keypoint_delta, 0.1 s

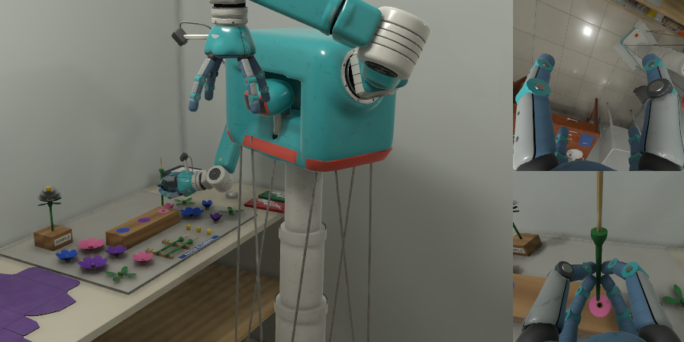R -308 649 1997, -90 23 36, 42 67 61, 11, tips 0 -12 123, 13 0 122, 0 12 122, -13 0 122. L -44 197 1083, 0 100 0, -57 0 82, 126, tips 0 73 123, 73 0 123, 0 -73 123, -73 0 123. Base. Camera 1590, 0 29 96, 100 0 0

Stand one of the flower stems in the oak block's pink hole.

R497502502504512502502506496t500501500i499500500m500498500r501500500 L500500500500500500500500500 B500500500
